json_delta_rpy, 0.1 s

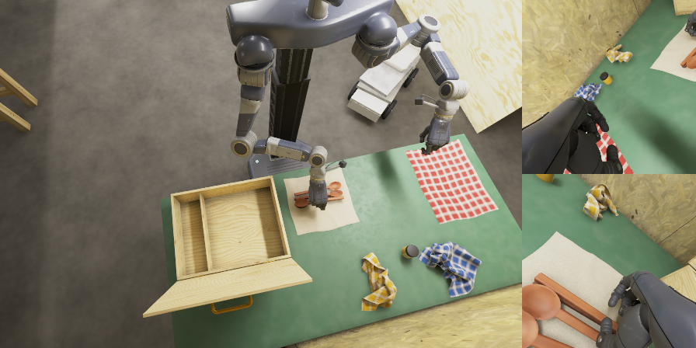R 462 -20 882, 1 -1 -100, 100 -9 1, 8, tips 18 30 107, 18 63 108, 6 44 69, -10 42 61, -22 40 55. L 386 403 1062, 0 0 -100, -94 33 0, 11, tips 18 -28 107, 17 -65 108, 7 -43 74, -10 -40 66, -21 -39 59. Base. Camera 766 -342 2060, -38 8 -92, 23 97 0

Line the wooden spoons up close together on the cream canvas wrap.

{"right": {"position": {"x": 5.5, "y": -5.1, "z": 8.0}, "rotation": {"roll": 0.9, "pitch": -0.2, "yaw": 0.5}, "grip": 0.08, "little": {"little_x": -0.1, "little_y": -0.6, "little_z": 1.4}}, "left": {"grip": 0.11}}
